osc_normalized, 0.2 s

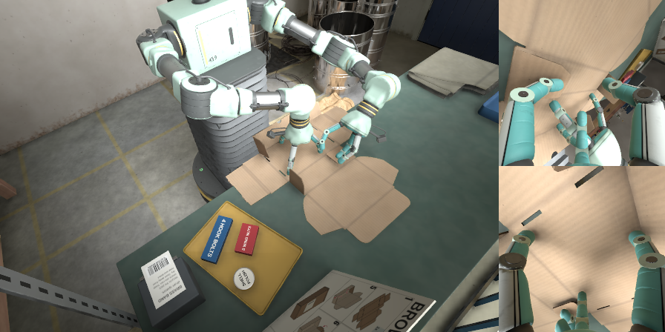R 530 1 794, 0 0 -100, -51 86 0, 142, tips 0 -83 146, 72 42 146, -71 42 146. L 630 72 830, 1 -71 -71, 87 -34 36, 68, tips 0 43 146, 34 -20 146, -37 -21 146. Base. Camera 954 -430 1503, -54 30 -78, 59 80 -10

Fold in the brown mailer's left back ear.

[0.000, 0.000, 0.000, 0.000, 0.000, 0.000, -0.90, 0.000, 0.004, 0.007, -0.001, -0.006, 0.006, 0.000, 0.000, 0.000, 0.002, 0.055, 0.050, 0.000, 0.000, 0.000, 0.29, 0.000, -0.057, -0.012, -0.081, 0.048, -0.020, 0.073, 0.041, -0.019, 0.000, 0.000, 0.000]
